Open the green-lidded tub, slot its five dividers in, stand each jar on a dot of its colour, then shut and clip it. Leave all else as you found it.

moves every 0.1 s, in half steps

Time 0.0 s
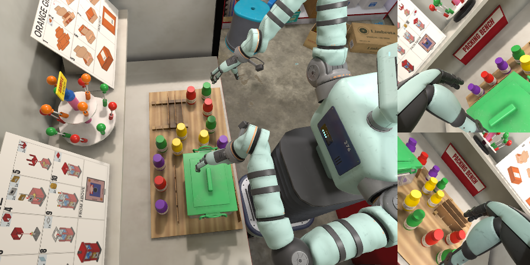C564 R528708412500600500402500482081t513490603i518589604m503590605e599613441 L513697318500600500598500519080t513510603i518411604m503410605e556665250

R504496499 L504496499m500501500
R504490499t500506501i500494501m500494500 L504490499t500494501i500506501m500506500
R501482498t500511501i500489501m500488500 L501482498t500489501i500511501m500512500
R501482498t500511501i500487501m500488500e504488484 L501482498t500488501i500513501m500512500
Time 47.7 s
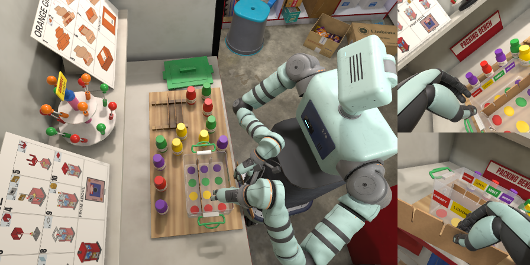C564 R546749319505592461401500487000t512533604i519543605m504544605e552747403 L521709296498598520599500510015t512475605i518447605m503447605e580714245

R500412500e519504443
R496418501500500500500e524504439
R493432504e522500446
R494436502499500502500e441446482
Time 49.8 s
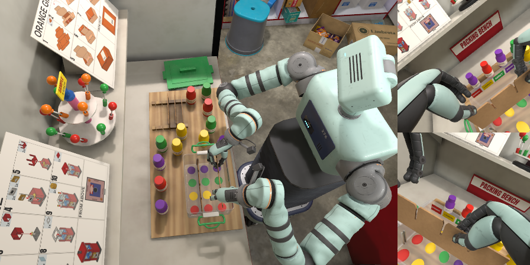C564 R519720326504592461401500490000t513532604i519543605m503543604e532723406 L521708297498598520599500511015t512475605i518447605m503447605e579713245

R504506499508506514500 L503540512509500502500e517562522
R504508499511506516500 L503544512511502501500e516566527
R504508499509506516500 L503540510509502502500e517556524
L502532508e516540518
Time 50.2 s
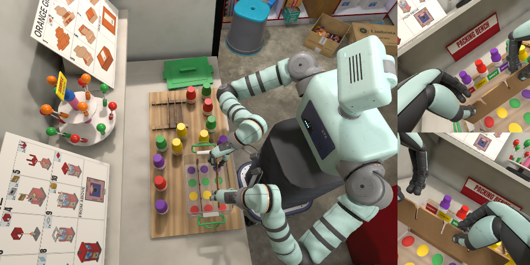C564 R518722325493594467401490494000t513532604i519543605m503543604e532723403 L521717298497596526600500510015t512475605i518447605m503447605e583726249

L501522504
L503522503
L502520501
L501510502
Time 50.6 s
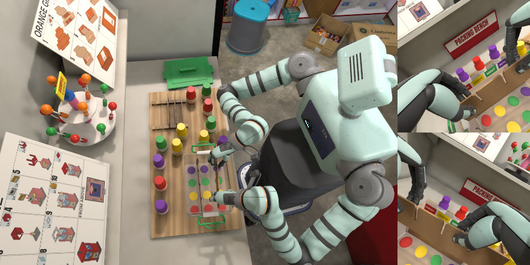C564 R518723325490594468401488494000t513532604i519543605m503543604e532722403 L521724299497596527600500510015t512475605i518447605m503447605e586731251

hold
hold
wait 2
Lt500496500i500503500m500503500
Lt500494500i500505500m500505500
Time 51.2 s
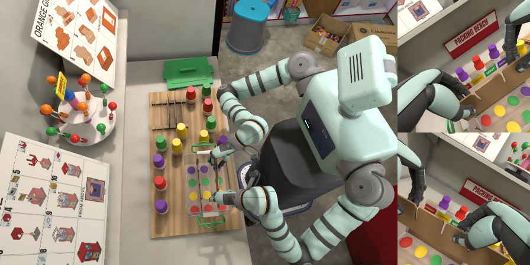C564 R518723325490594468401488495000t513532604i519543605m503543604e532722403 L521724299497596527600500510012t512473605i518448605m503448605e586732252

Lt500494500m500505500
Lt500494500i500505500m500505500
Lt500494500i500505500m500505500
Lt500495500i500505500m500506500
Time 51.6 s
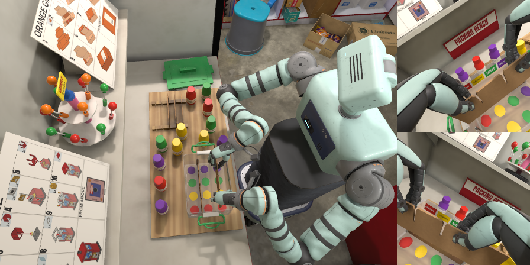C564 R518723325491594468401488494000t513532604i519543605m503543604e532722403 L521724299497596527600500510001t512467605i518453606m503453606e586732252

R501498502 L502496501500498500500t500498499m500501499
R496500501499494498500 L503496503497494497500t501493497i499503498m501502498
R490504503497488497500 L503498503495488495500t502488495i499505497m501503498
R492512502495492497500 L501508502t502486494i499507496m501504498
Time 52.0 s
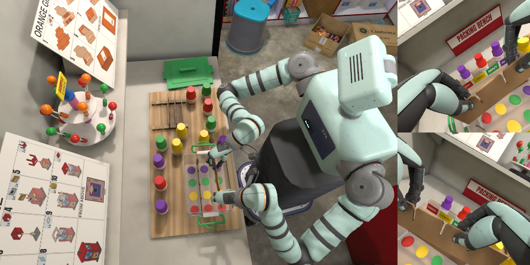C564 R517724325494594466401490489000t513532604i519543605m503544604e532723406 L521725299498597525599499515000t513465604i518454605m504454605e585729251

R500518500 L502518499t501487495m500504498
R503516497498500501500 L503514497498500501500t501488496e509518508
R503512497496500501500 L503506495496500499500e502510508
R502514501494500500500 L502508501493500498500
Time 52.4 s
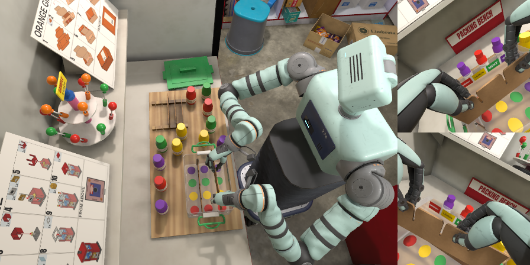C564 R517728324494593463401489489000t513532604i519543605m503544604e534726407 L521728298498597523599498516000t512465604i518454605m503454605e586732252

R502518508491500498500t501512496i498494498m501494497 L502510508489500499500
R501524510491500498500 L502516508492500500500
R500530508494500500500 L502524508496500499500
R501534504 L501530504
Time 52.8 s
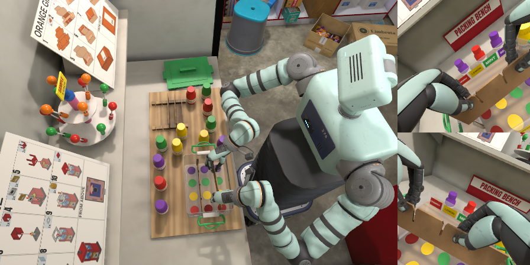C564 R517735325495591458401490490000t513533604i517544606m505544604e537730412 L521733300499598517599498516000t512465605i518454605m503454605e587734253

R502532501 L502532501498500501500
R502520501 L502520501
hold
hold
hold
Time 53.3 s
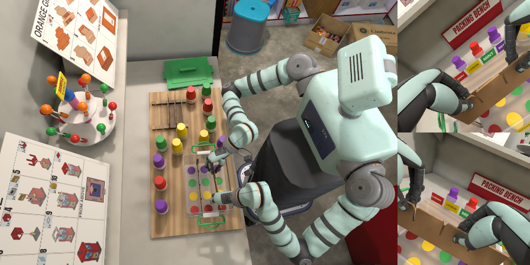C564 R517739325495591458401490490000t513533604i517544606m505544604e539733414 L521737300499599517599499516000t512465605i518454605m503454605e589737254

R504496499501506504500 L498498499501506504500
R504496499502512506500 L495500495502510508500
R504496499501508504500 L497498497502508506500
R504498501 L500498500
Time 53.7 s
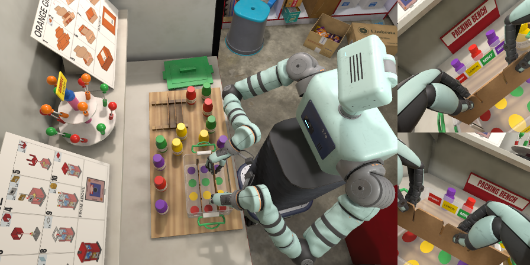C564 R517739325491591459401488495000t513533604i517544606m505544605e539734412 L520738299496598518599502511000t512465605i518454605m503454605e591738254

R502504501 L501504502
R501510502 L502510501
R501512502 L502512501
R502510501 L502510501
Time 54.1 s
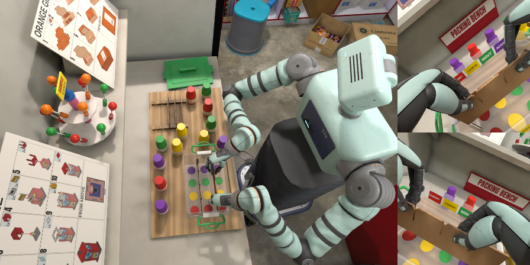C564 R517741325490591460401487495000t513533604i517544606m505544604e540735412 L520740299496598518599502510000t512465605i518454605m503454605e592740255

R502506501 L502504501
L502500501
Le498506507
hold
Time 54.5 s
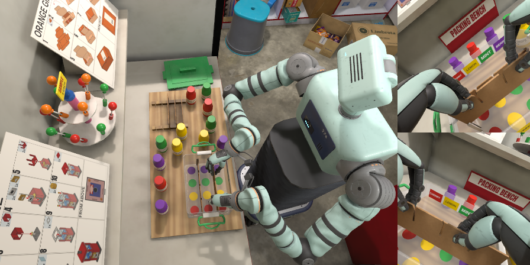C564 R517742325490591460401487495000t513533604i517544606m505544604e540735413 L520741299496598518599502510000t512465605i518454605m503454605e593741255

hold
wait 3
L502496499
hold
hold
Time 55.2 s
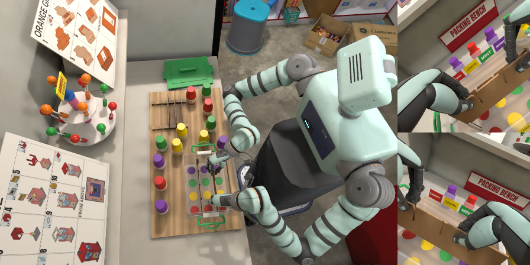C564 R517742325490591460401487495000t513532604i517544606m505544604e540735413 L520741299496598518599502510000t512465605i518454605m503454605e593741256

R501522504 L502522501
R501548504 L502548501499500498500
R501554502e509508518 L502554501
R501552502e507506517 L502552501
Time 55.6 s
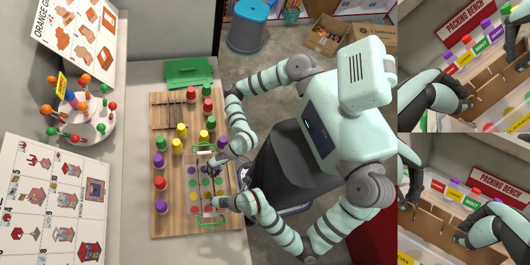C564 R517751325490591460401487495000t513532604i517543606m505544604e542737415 L520750299497598518599501510000t513465604i518454605m503454605e597745257

R503542503e507506510 L502542499
R503526503 L502526499
R501512502 L502512501
hold
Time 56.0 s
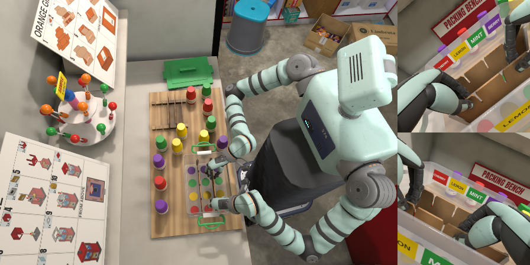C564 R517758325490591459401487495000t513533604i517544606m505544605e543738417 L520757299497598518599501510000t513465604i518454605m503453605e601747258

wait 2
Rt501509497i500496498m500495497 Lt500492497i500506498
Rt500503499i500499499m500498499 Lt500497499i500502499m500501499
Rt500499500i500501500m500501500 Lt500501500i500499500m500499500
Rt500499500i500501500m500501500 Lt500501500i500499500m500499500
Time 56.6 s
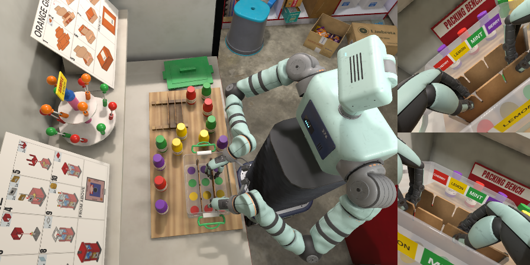C564 R517758325490591460401487495001t513531605i517545605m505545605e543738417 L520757299497598518599501510001t513466605i518452605m503452605e601747258

Rt500498500i500502500m500502500 Lt500502500i500498500m500498500
R501490502t500498500i500503500m500503500 L500490500t500502500i500498500m500497500
R498452507502500499500t500495500i500507500m500506500 L499452496t500507500i500494500m500494500
R492412517504500499500i500507500m499506500e477474492 L500414492498500501500t500507500m500496500
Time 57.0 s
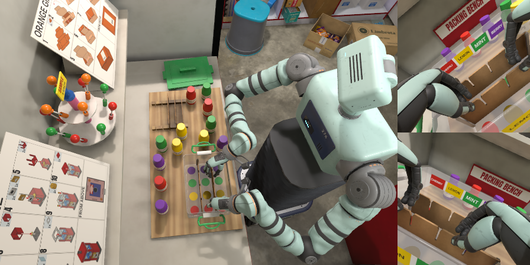C564 R516751326491591460401488495009t513528605i517549605m505549605e542738417 L520750298497598518599501510009t512470605i518448605m503448605e599746257

R481404535508500498500t499497500e470462504 L493402477496500499500i500498500m500498500
R467416553512500499500e470458519 L489412460491500498500
R457438568515500500500m499501501e476456538 L481438439487500498500
R450456581518500499500 L473466420484500496500
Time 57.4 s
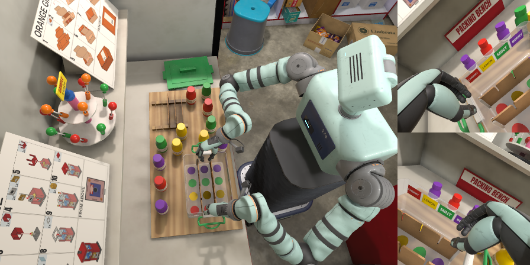C564 R508735340492595469401489494014t513526605i517553605m504552605e536729421 L516734287499599510599500510014t512474605i518448605m503447605e590735251

R447472586520500496500 L473494414482500497500e499480482
R446486588520500496500 L478512421483500499500
R444494589520500498500 L486510452489498499500
R444496589520500498500 L496502485
